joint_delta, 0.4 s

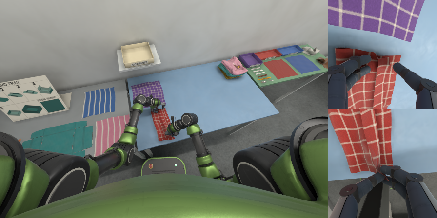R joints -14 -17 117 45 -94 101, 329 -68 827, -2 9 -100, 16 -98 -9, 0, tips 0 -4 142, 12 5 145, -12 6 145. L joints -11 10 79 54 -67 104, 555 12 788, 8 -28 -96, 27 -92 29, 41, tips 0 29 145, 12 -29 146, -12 -30 146. Torso joints 646. Base. Camera 98 -3 1633, 48 -2 -88, -4 -100 0

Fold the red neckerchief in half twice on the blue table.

Rt500512494i500490496m500490495 L475513501436496549486t500493500i500506499m500506500 B500500500
